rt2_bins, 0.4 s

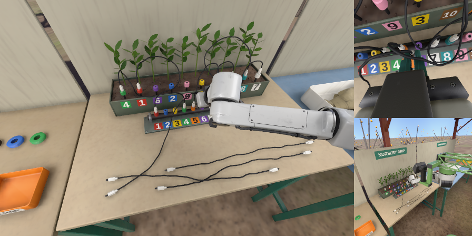R 929 -17 97, 57 -1 -82, -1 -100 0, 11. Base. Head -12 50. Camera 518 179 536, 63 -13 -77, -21 -98 0

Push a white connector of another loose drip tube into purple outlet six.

0 140 118 125 128 128 128 254 128 128 128 128 128
